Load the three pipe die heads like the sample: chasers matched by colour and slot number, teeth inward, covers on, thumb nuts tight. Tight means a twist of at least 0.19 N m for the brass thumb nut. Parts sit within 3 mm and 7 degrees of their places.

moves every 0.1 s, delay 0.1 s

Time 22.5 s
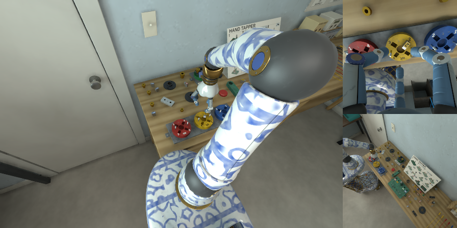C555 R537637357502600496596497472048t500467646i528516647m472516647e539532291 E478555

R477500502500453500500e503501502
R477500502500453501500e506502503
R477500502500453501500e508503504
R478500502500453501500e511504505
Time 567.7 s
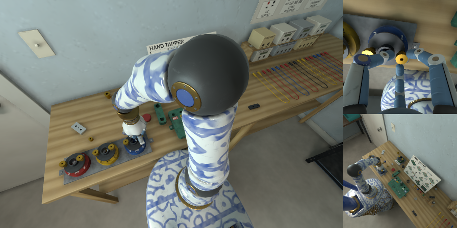C555 R461648319500600500600500508028t500479645i520512646m481511645e509529283 E478555

R501500499500444500500t500497501i501501501m498501501
R502499500500444500500t500497501
R501499500500445500500t500497501m498501501
R501500500500445500500t500498501i501500500
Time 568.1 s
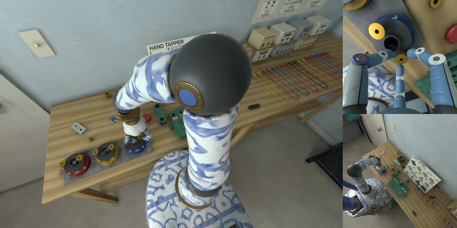C555 R462648319500600500569500572031t500477645i521513646m480512646e509529283 E478555

R501500500500445499500
R501500501501444499500
R500500501500444500500
R501500501500444500500m499500500
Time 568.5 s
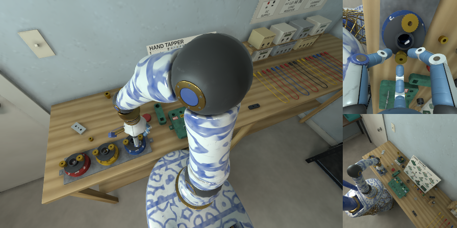C555 R462648319500600500484500599035t500474647i522513647m479513646e510529283 E478555

R501499501500444499500
R501499501500445499500
R500500501500445499500
R500500501500444499500
